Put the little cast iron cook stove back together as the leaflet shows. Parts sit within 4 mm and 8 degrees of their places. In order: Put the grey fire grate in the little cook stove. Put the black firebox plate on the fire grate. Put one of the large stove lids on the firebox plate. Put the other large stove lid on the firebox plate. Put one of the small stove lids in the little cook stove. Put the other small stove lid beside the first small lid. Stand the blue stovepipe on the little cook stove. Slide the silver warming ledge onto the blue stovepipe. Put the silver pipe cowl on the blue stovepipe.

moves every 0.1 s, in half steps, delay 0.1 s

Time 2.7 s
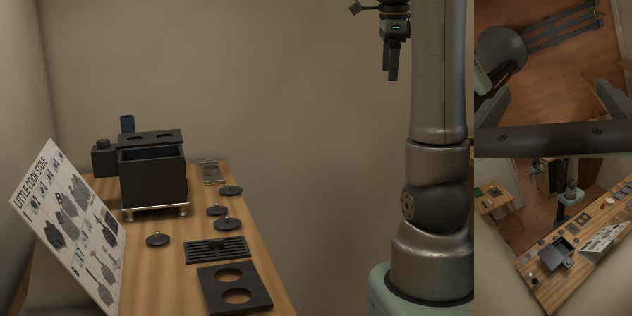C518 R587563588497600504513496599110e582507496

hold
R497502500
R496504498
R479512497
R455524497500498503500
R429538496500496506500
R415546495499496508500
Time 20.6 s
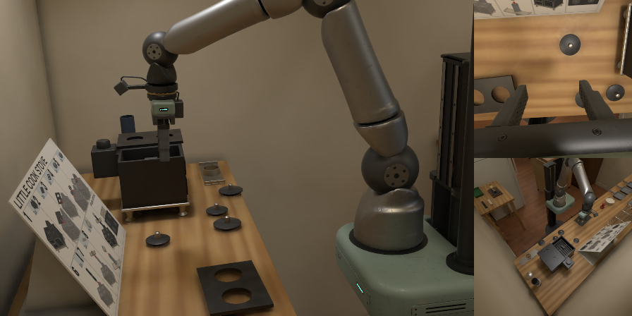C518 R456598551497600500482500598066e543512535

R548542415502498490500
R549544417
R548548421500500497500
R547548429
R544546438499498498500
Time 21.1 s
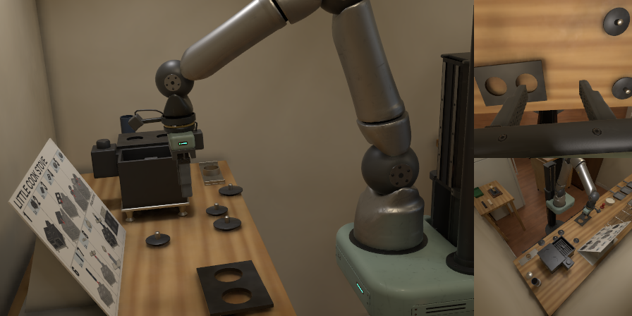C518 R470611529501600501481499598066e549510530

R543544446e510498475
R540544452e510500462
R537546451e510502457
R544556450498500501500e509504455
R550564445500498503500e507504454
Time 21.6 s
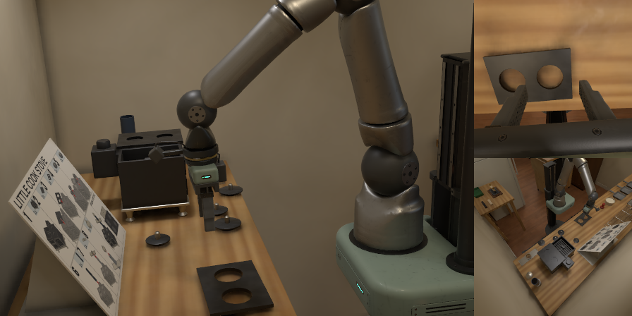C518 R481625515501600500481500598066e551510521

R547564453500498503500e501506459
R538558464e495508467
R524542479e492508475
R514526488e494506481
R506512495e496502490
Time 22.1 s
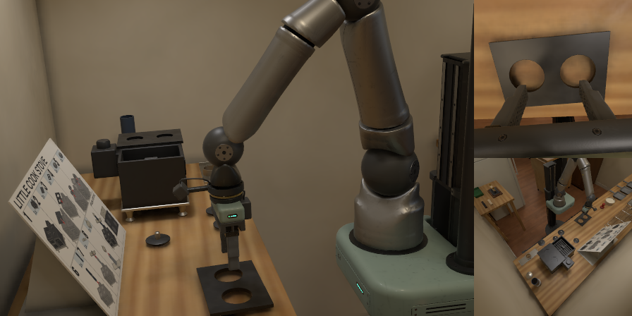C518 R490638507500600500480500598066e550512512

R502504499
hold
hold
R500506500
R500514500
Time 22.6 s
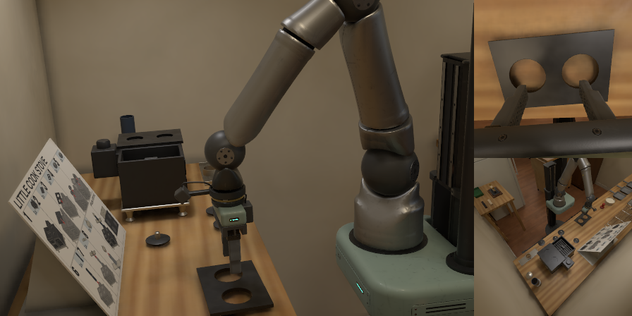C518 R490639507500600500480500598066e549512511

R500528500e486512472
R498536501e480518459
R498540501e477520462
R500538503e475518474
R500534503e476514484
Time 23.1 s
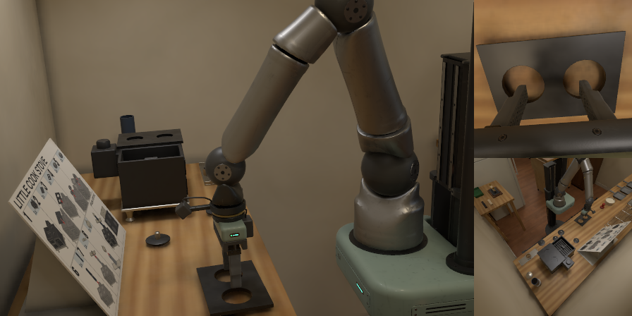C518 R490650507500600500480500598066e543517503

R498530501e477512489
R500522500e482508492
R500516500
R500508500
hold
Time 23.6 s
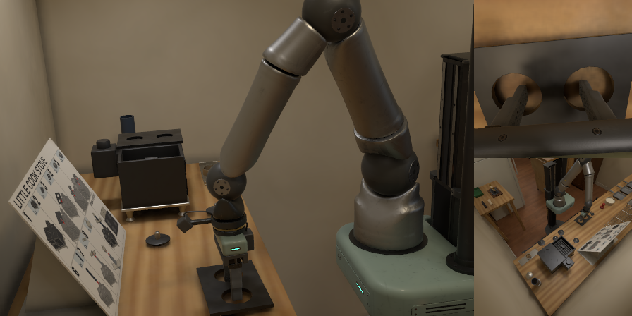C518 R490654507500600500480500598066e539520501

hold
R500500500498500501460
R500500500500500500460
R500500500500500500460
R499500498500500500470
R500500500
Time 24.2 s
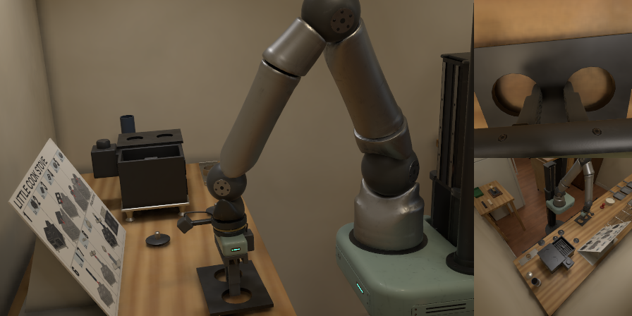C518 R490654507500600500480500598026e539520501

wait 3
R498488501
R494474502500498500500
R482450510500494500500
R470432521500490500500
R455418537498482501500
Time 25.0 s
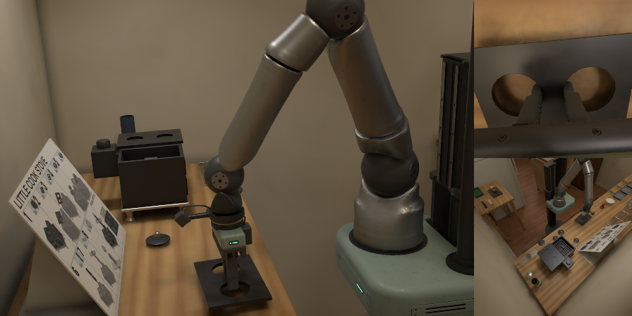C518 R487647509500600500476500597026e543516505

R443418550500474503500
R437426558501470502500
R435436562500468500500
R436442570500466500500
R440446574500466500500
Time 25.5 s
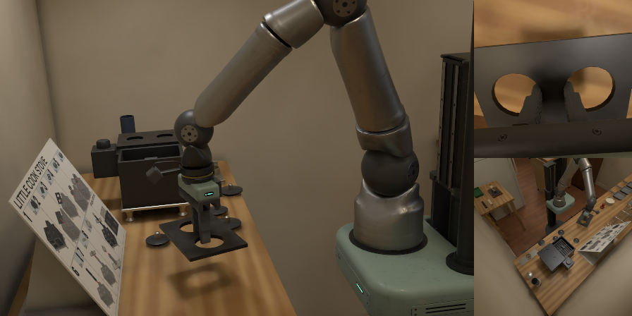C518 R471628524500600500451500587026e542514514

R444450576501466502500
R447454579501464502500
R451458580500464500500
R455462582500464500500
R459464584501464502500
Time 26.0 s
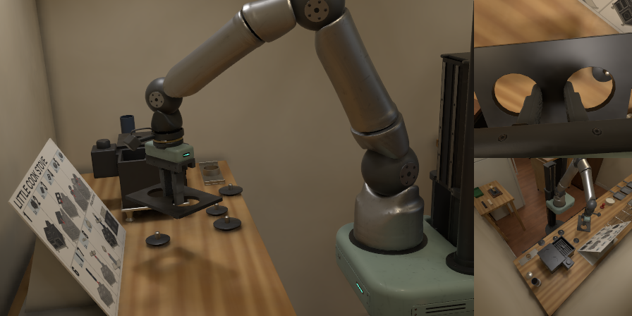C518 R456616548501600500422501562026e532517521

R462466587501464502500
R465468587500464500500
R467470590500464500500
R470472593498464501500
R471474597501464502500
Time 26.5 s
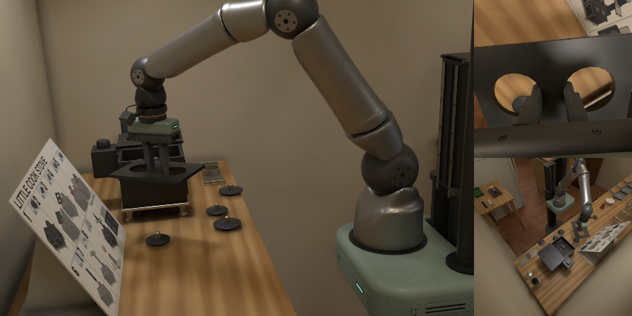C518 R447609570501600500406501534026e522522532

R473476603501464502500
R478480605500466500500
R479486606500468500500
R480490605501470502500
R482494595501474502500
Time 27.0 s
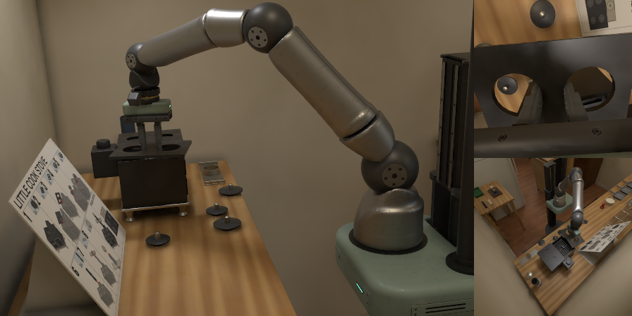C518 R440605599501600500400501501026e511532548

R486498581500480500500
R488502559500486500500
R489502542501492502500
R493500528
R494500521
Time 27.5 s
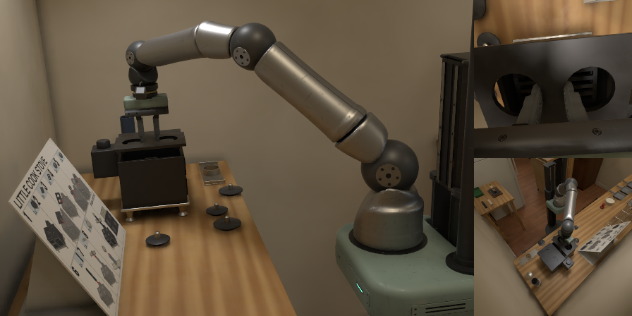C518 R437606617500600500401500486026e506540560

R496498511500500500500
hold
hold
hold
R503500500
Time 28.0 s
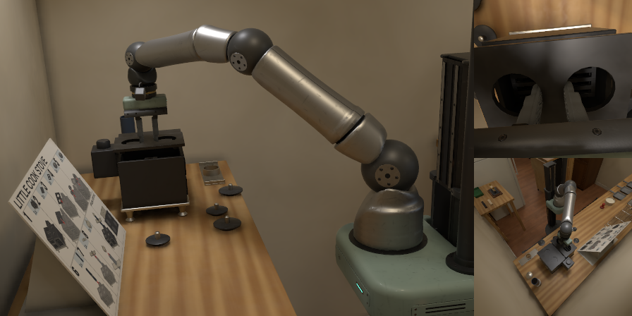C518 R436607619500600500401500486026e505542561

R500506500
R500510500
R500512500
R502512499500498500500
R502512499
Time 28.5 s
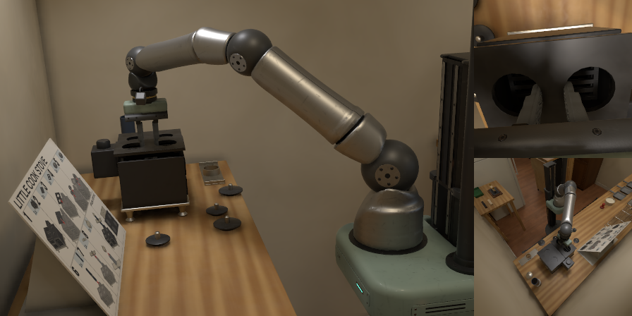C518 R436611619500600500401500485026e505542561

R502508499
R500504500
hold
R500498500
hold
hold
R500494500
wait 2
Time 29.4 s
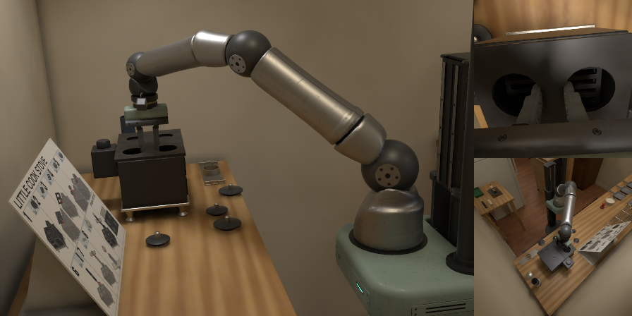C518 R436614619500600500401500485026e504543561

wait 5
R500500500500500500540
hold
hold
R502502499
R502500499
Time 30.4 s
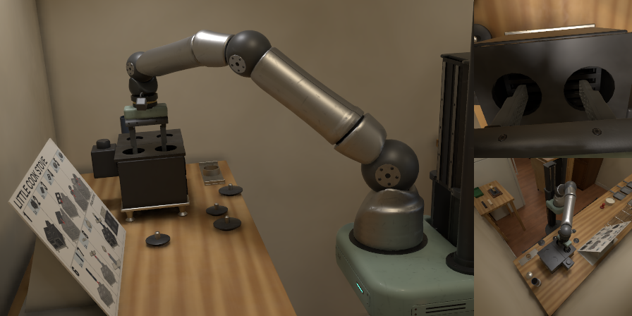C518 R436613619500600500401500485066e504543561

R502490499
R506480498500502500500
R517464493498506501500
R531452486494510502500
R545452476490518506500
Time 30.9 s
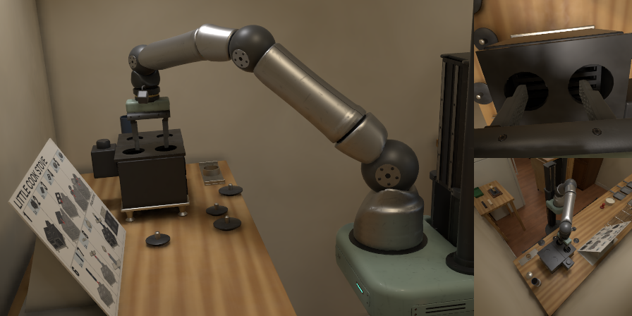C518 R440606617499600498401499489066e508538559

R557462471485526510500
R560472468482528510500
R559482470482530510476
R554492471484530509500
R554496471484530509500
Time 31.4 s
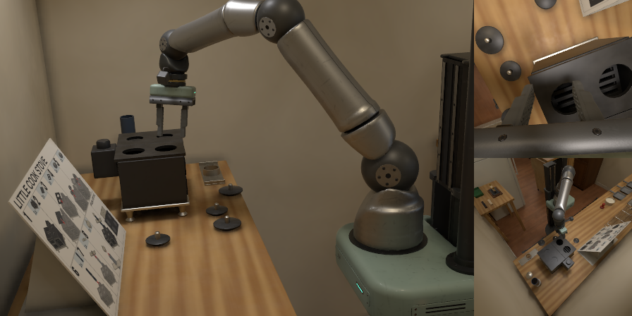C518 R455599609487598486402489517042e524523554

R552500471484530509500
R550504472482528510500
R546508473482528510500
R544512475484530509500
R544516475484530509500
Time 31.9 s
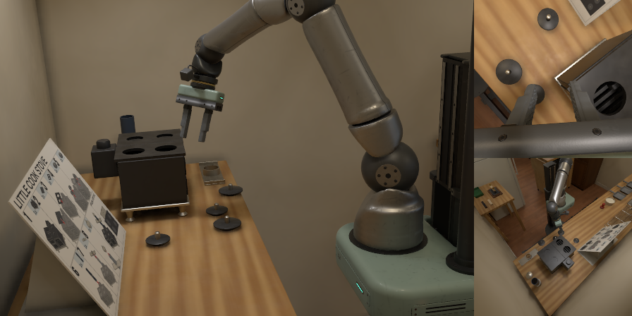C518 R469601601472593476412485546042e539515550

R543520476484528509500
R541524477484528509500
R538526477484530512500
R537532478484530512500
R537536478484530509500
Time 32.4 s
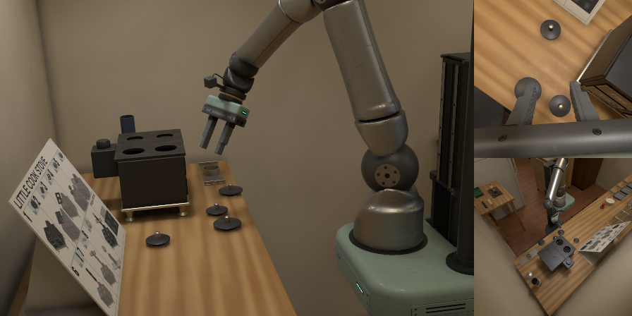C518 R480608595455585473431486571042e550511548

R533540479484528509500
R530544482484528509500
R527550485484530509500
R522558486485530510500
R518564490485528510500
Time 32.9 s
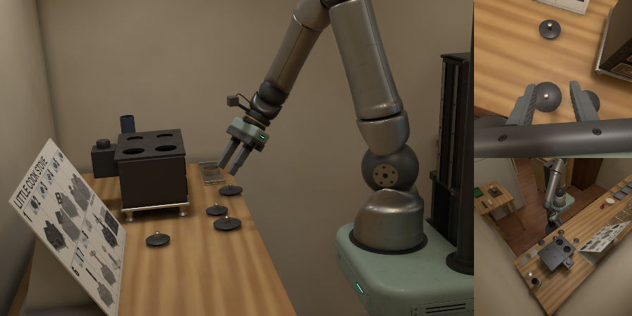C518 R487622590440576475454493589042e551511550

R515566492485526510500
R509562495488520508500
R506552498493514504500
R502540499494508502500
R500526500497504503500
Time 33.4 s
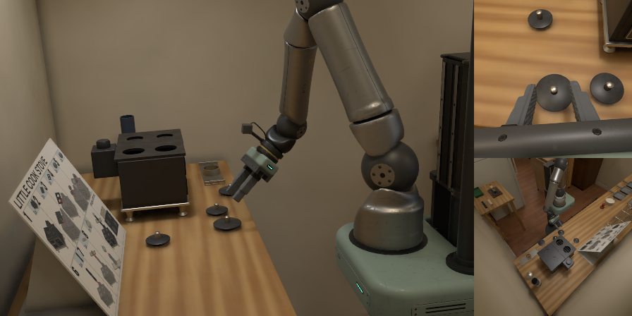C518 R490637588432570479470500595042e540516559

R500512500
hold
hold
hold
R496504498
R492508497
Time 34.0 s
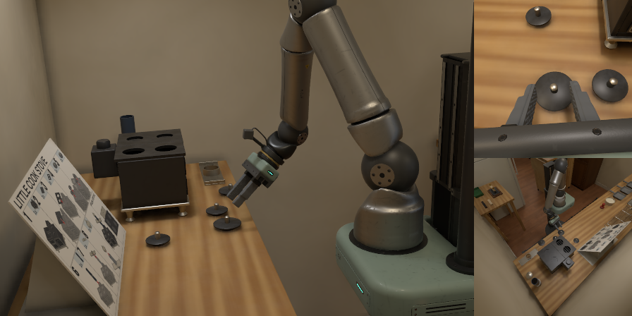C518 R489639588431569479471500596042e538518560

R485516495
R479522494
R481528493499500498500
R485528495
R489528496
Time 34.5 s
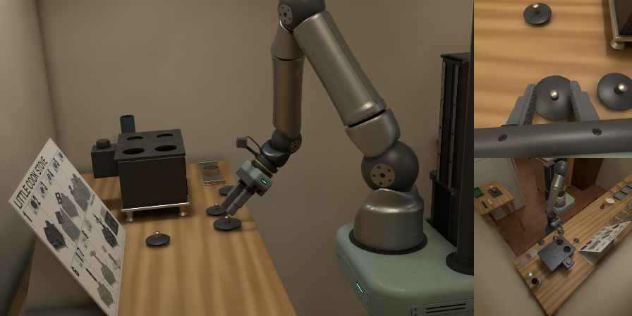C518 R484646587431570479471501596042e531522563

R493526498
R497520500
R500514500
hold
hold
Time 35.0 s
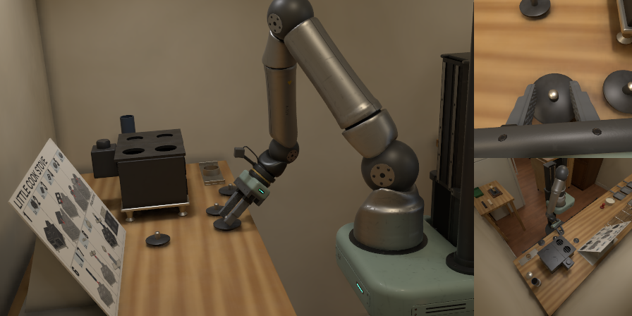C518 R484650586431570479471501596042e527525565

R500500500500500500460
R500500500500500500460
R500500500500500500473
hold
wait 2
R500490500
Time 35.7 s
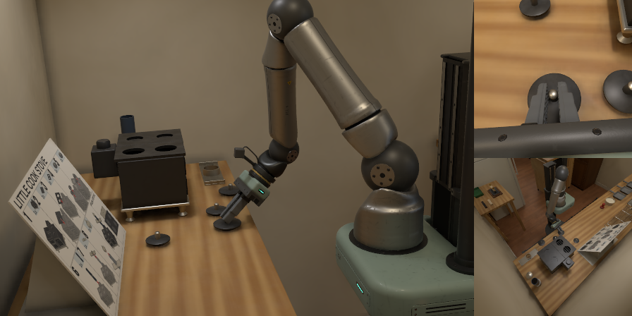C518 R484650586431570479471501596012e527525565

R500478500
R498456501500502500500
R497434503500504500500
R491414505501506502500
R485404508501508502500
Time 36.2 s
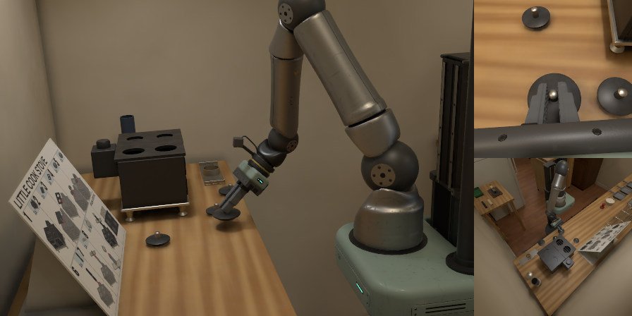C518 R483638587431570480473501596012e539516557

R478402511500510500500
R472404517500512500500
R460408522498514501500
R452412527498514501500
R440422532500514500500
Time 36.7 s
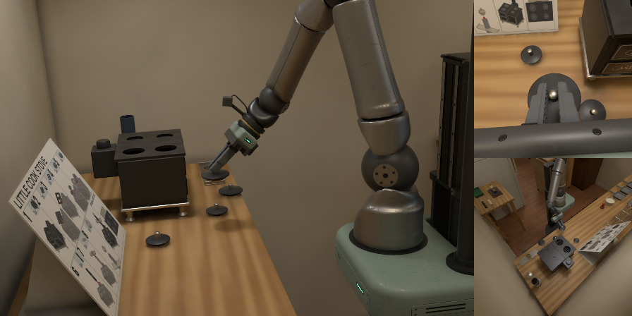C518 R475612591429570488484501599012e556509545

R433432535500514500500
R422446539498514501500
R418460543500514503500
R412474545501514502500
R411484544500514500500
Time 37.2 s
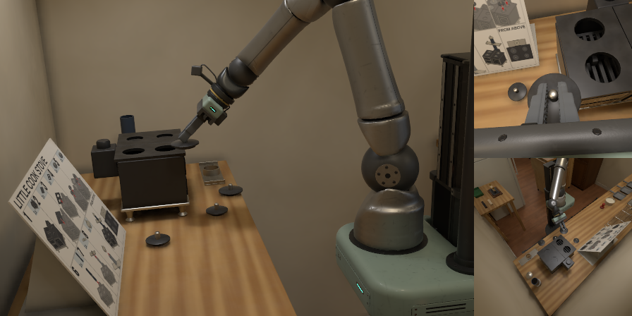C518 R455597602428570497497501600012e548511547

R408498544500514500500
R411508544501512502500
R421514537500510503500
R434518531498508501500
R450516525
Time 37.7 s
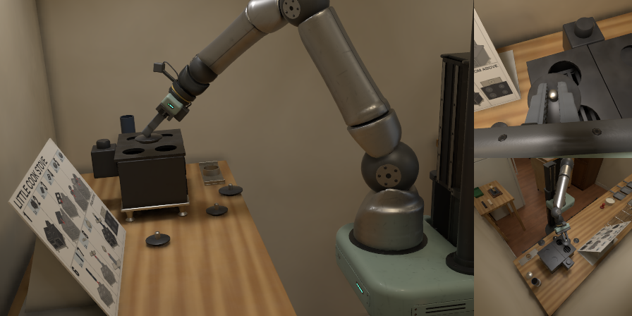C518 R431598613429570505508501600012e528520552

R465514518501502502500
R477510513501502502500
R484506509
hold
R498500501
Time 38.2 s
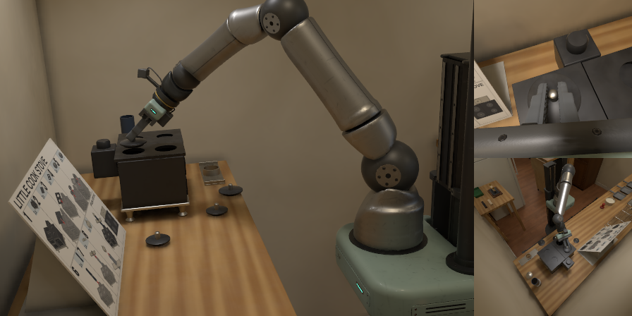C518 R423601617429570506509501600012e523524554

hold
hold
R503502500
R500506500
R500512500
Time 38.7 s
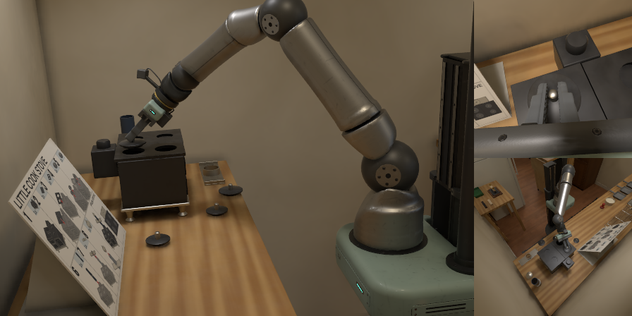C518 R423602617429570506509501600012e522524554

R500516500
R500516500
R502516499
R502512499
R500508500
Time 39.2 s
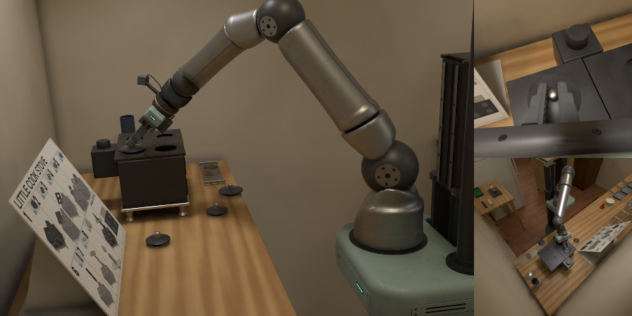C518 R423607617428570506509501600012e521525556

hold
hold
R500502500500500500530
hold
hold
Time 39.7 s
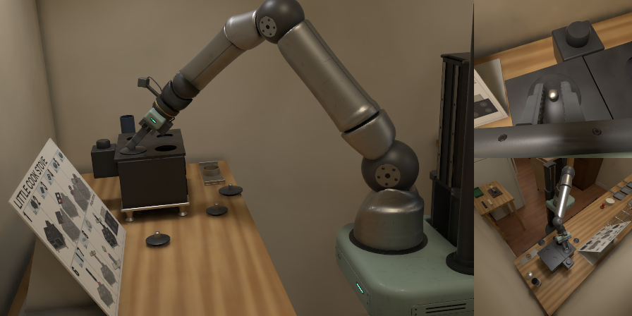C518 R423607617428570506509501600042e521526556

hold
R503500500
R510496499
R523490501
R545482506500502500500
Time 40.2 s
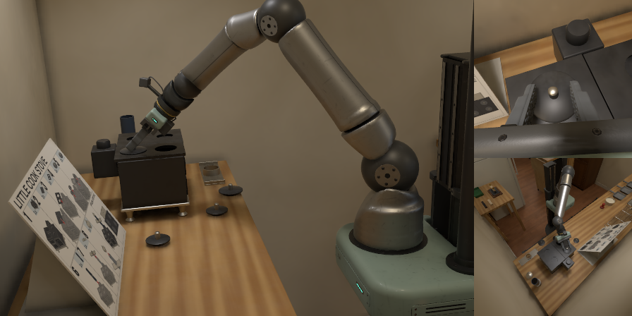C518 R425606617428570506509501600042e523524556

R566474511500504500500
R585474518500508500500
R596480528500512500500
R600488535500514500500
R599498540500516500500
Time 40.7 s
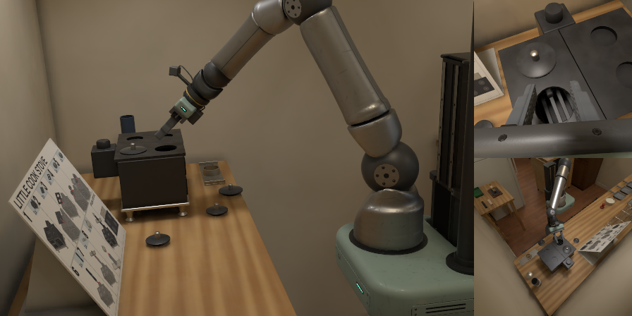C518 R449601623429569513518500598042e538516553

R598512545501516502500
R598522547501516502500e525492504
R592536547500516500500
R585548545500518500500
R582560545501518502500
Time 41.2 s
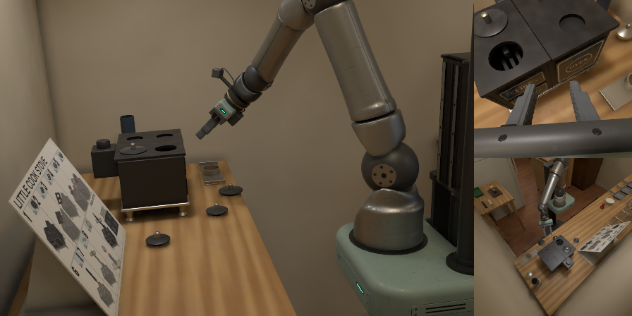C518 R475608636431568525534500594042e545514556

R573570540501516502500
R559580534500516500500
R548588527500514500500
R534586521501510502500
R519574513501508502500
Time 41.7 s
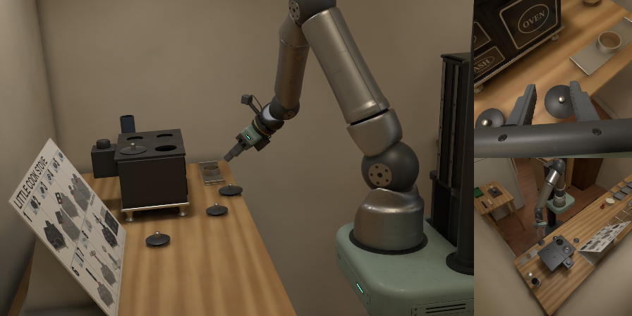C518 R490630644434567534546500589042e536521568

R508554503
R503532500
R501514502
R500504500
hold
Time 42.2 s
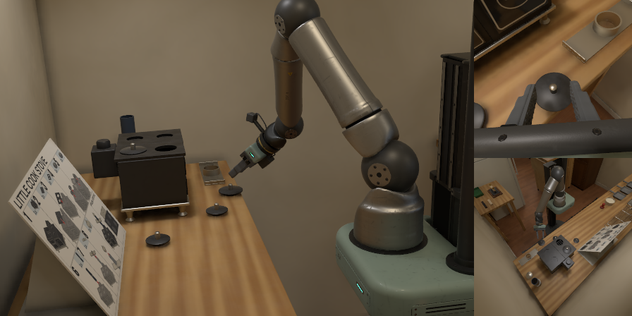C518 R491638645434567536548500588042e531526572

hold
R496504501
R490508504
R483516507
R480522510
R482526510499502498500
